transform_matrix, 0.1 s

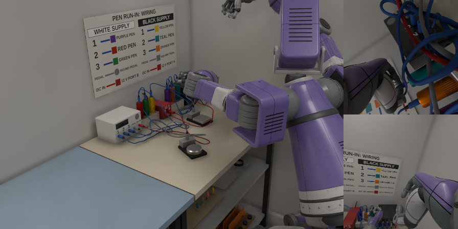R 639 -43 1263, 20 42 -88, 96 8 25, 11, tips 17 28 107, 17 66 108, 7 43 74, -10 40 66. L 806 157 952, 54 84 -5, -84 54 -3, 0, tips 18 -37 105, 19 -55 108, 7 -45 62, -10 -43 55. Base. Camera -688 789 1456, 85 -34 -40, -39 -92 -5
right matrix: -0.174 0.965 0.198 0.639 0.904 0.077 0.422 -0.043 0.392 0.252 -0.885 1.263; gripper: 0.011; thumb: 0.017 0.028 0.107; index: 0.017 0.066 0.108; middle: 0.007 0.043 0.074; ring: -0.010 0.040 0.066
left matrix: 0.004 -0.841 0.541 0.806 -0.059 0.540 0.840 0.157 -0.998 -0.035 -0.047 0.952; gripper: 0.000; thumb: 0.018 -0.037 0.105; index: 0.019 -0.055 0.108; middle: 0.007 -0.045 0.062; ring: -0.010 -0.043 0.055
base: 0.000 0.000 0.000

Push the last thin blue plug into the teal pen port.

right matrix: -0.174 0.965 0.198 0.639 0.904 0.076 0.422 -0.043 0.392 0.252 -0.885 1.263; thumb: 0.017 0.029 0.107; middle: 0.007 0.044 0.074
left matrix: 0.002 -0.841 0.542 0.806 -0.059 0.541 0.839 0.157 -0.998 -0.034 -0.048 0.951; thumb: 0.021 -0.057 0.093; index: 0.023 -0.036 0.093
